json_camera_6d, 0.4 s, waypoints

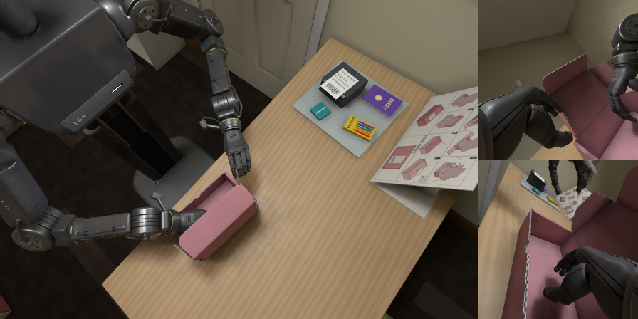R -118 189 833, 17 33 93, 98 -19 -11, 31, tips 17 20 105, 17 63 105, 3 65 106, -10 64 102, -23 66 92. L -12 33 765, 15 91 39, -15 -37 92, 36, tips 13 -15 105, 17 -63 106, 3 -64 106, -11 -64 102, -23 -66 92. Base. Camera 1669, -8 -35 -93
{"right": {"position": [-0.118, 0.189, 0.833], "rotation": [-0.141, -0.924, 0.355, 0.975, -0.192, -0.110], "gripper": 0.031, "thumb": [0.017, 0.020, 0.105], "index": [0.017, 0.063, 0.105], "middle": [0.003, 0.065, 0.106], "ring": [-0.010, 0.064, 0.102], "little": [-0.023, 0.066, 0.092]}, "left": {"position": [-0.012, 0.033, 0.765], "rotation": [-0.976, 0.201, -0.083, -0.154, -0.370, 0.916], "gripper": 0.036, "thumb": [0.013, -0.015, 0.105], "index": [0.017, -0.063, 0.106], "middle": [0.003, -0.064, 0.106], "ring": [-0.011, -0.064, 0.102], "little": [-0.023, -0.066, 0.092]}, "base": [0.000, 0.000, 0.000]}

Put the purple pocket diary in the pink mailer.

{"right": {"position": [-0.193, 0.181, 0.771], "rotation": [-0.111, -0.939, 0.325, 0.950, -0.197, -0.244], "gripper": 0.036, "thumb": [0.013, 0.016, 0.104], "index": [0.017, 0.064, 0.105], "middle": [0.003, 0.063, 0.105], "ring": [-0.010, 0.064, 0.102], "little": [-0.023, 0.066, 0.092]}, "left": {"position": [0.026, -0.002, 0.758], "rotation": [-0.980, 0.130, -0.153, -0.199, -0.547, 0.813], "gripper": 0.036, "thumb": [0.013, -0.015, 0.105], "index": [0.017, -0.064, 0.106], "middle": [0.003, -0.064, 0.106], "ring": [-0.011, -0.064, 0.102], "little": [-0.023, -0.066, 0.092]}, "base": [0.000, 0.000, 0.000]}
